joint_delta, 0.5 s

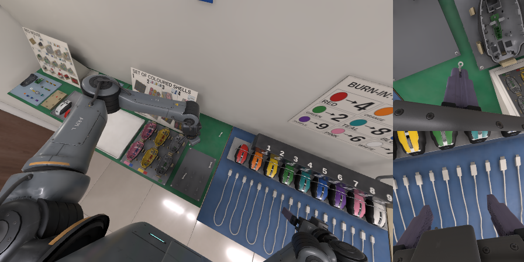R joints -16 -8 28 139 39 -107 -65, 296 -403 147, 34 1 -94, 0 -100 0, 94. L joints 80 32 -108 101 -69 -12 124, 431 154 76, 0 0 -100, 55 83 0, 2. Torso joints 503. Base. Head 25 66. Camera 214 25 793, 37 17 -91, 42 -91 0

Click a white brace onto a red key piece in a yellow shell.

R499500499500500501501500 L529688446546553511044498 E499500
